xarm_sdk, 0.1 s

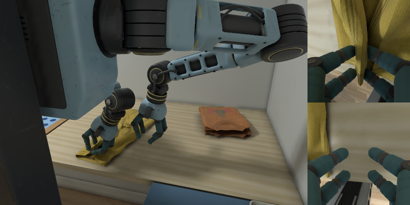R 283 -155 86, 2 24 -97, -11 -96 -24, 25, tips 18 -21 131, 19 21 131, -19 21 131, -19 -21 131. L 238 20 40, 6 52 -85, -8 -85 -52, 7, tips 18 13 130, 19 -10 129, -19 -10 129, -19 11 129. Base. Camera -328 -364 465, 89 27 -38, 28 -96 -2
right.set_servo_cartesian([282.8, -155.0, 86.1, -165.9, 0.1, -6.3])
right.set_gripper_position(193)
right.move_thumb(18.4, -21.0, 130.9)
right.move_index(18.6, 20.5, 131.1)
right.move_middle(-18.6, 21.1, 130.8)
right.move_ring(-18.6, -20.6, 130.8)
left.set_servo_cartesian([238.3, 20.2, 39.5, -148.4, -0.2, -5.8])
left.set_gripper_position(51)
left.move_thumb(18.3, 12.5, 129.6)
left.move_index(18.6, -10.3, 129.2)
left.move_middle(-18.6, -10.4, 129.3)
left.move_ring(-18.6, 10.6, 129.5)
base.move(0.0, 0.0, 0.0)

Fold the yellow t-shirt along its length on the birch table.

right.set_servo_cartesian([282.7, -154.9, 86.1, -165.9, 0.1, -6.3])
right.set_gripper_position(194)
right.move_thumb(18.4, -21.0, 131.4)
right.move_index(18.6, 20.9, 131.2)
right.move_middle(-18.6, 21.5, 130.9)
right.move_ring(-18.6, -21.5, 131.0)
left.set_servo_cartesian([237.4, 6.5, 44.0, -152.1, -0.1, -5.8])
left.set_gripper_position(69)
left.move_thumb(18.3, 13.1, 130.1)
left.move_index(18.6, -12.2, 130.2)
left.move_middle(-18.6, -11.8, 130.1)
left.move_ring(-18.6, 11.5, 130.3)
base.move(0.1, 0.0, 0.0)
